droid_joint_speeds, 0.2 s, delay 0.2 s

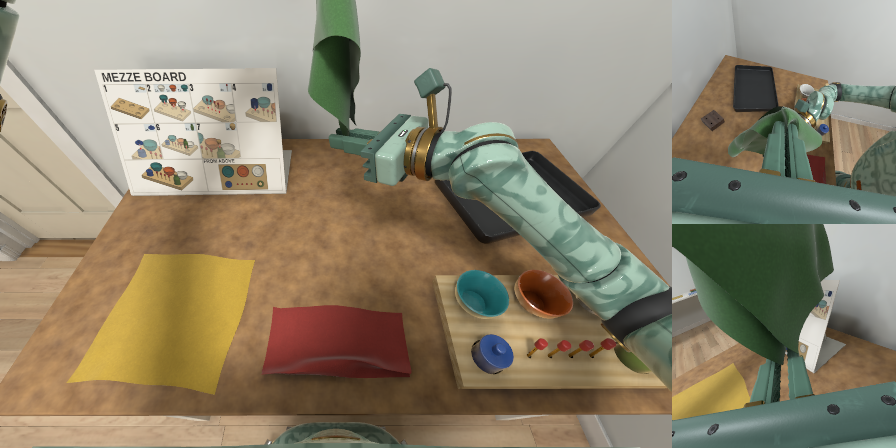R joints 50 32 -44 119 63 -49 21, 527 -7 286, 55 81 -21, 83 -56 0, 10. L joints 102 21 -46 72 146 -108 6, 530 32 515, 0 -82 -57, -100 0 1, 2. Torso joints 314. Base. Head 0 52. Camera 151 0 543, 62 0 -78, 0 -100 0

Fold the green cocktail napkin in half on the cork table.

[0.00, 0.00, 0.00, -0.01, 0.01, 0.01, -0.01, 0.97, 0.00, 0.00, 0.00, 0.00, 0.00, 0.00, 0.00, 0.96, 0.000, 0.000, 0.000, 0.00, 0.00, 0.00]
